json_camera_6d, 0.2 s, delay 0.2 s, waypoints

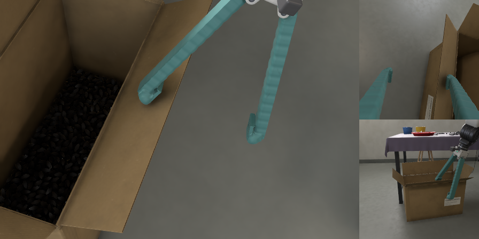R 40 -11 832, -36 66 66, -93 -35 -15, 190. Camera 1094, 9 -52 -85
{"arm": {"position": [0.040, -0.011, 0.832], "rotation": [-0.128, 0.668, -0.733, -0.925, -0.346, -0.153], "gripper": 0.190}}

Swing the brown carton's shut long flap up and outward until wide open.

{"arm": {"position": [0.066, 0.014, 0.858], "rotation": [-0.133, 0.666, -0.734, -0.936, -0.329, -0.129], "gripper": 0.190}}
